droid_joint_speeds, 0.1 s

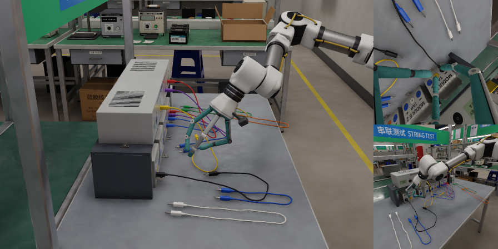R joints 116 22 -113 102 66 -56 74, 767 46 890, 55 18 -81, 77 25 58, 25, tips 0 -16 168, 17 10 199, -17 9 199. Torso joints 223. Base. Camera 736 1152 1460, 4 -92 -40, -100 -4 0

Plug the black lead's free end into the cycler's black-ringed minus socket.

[0.09, 0.35, -0.05, 0.50, 0.00, 0.11, -0.24, 0.86, 0.000, 0.000, 0.000, 0.000, 0.000, 0.000, 0.000, 0.000, 0.000, 0.002, 0.000, 0.000, 0.00]
